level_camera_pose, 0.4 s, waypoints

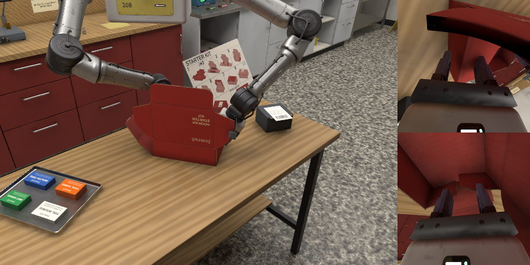R -146 655 1069, -3 100 -9, -35 -9 -93, 49. L 79 659 1017, -43 89 12, -86 -45 23, 50. Base. Camera 740, 0 53 85, 100 0 0
R464664517497600491465491407049 L520665504457589512414455523050 B500500500

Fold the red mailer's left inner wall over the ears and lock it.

R463665518497600491464491407051 L517669506490599503404489526041
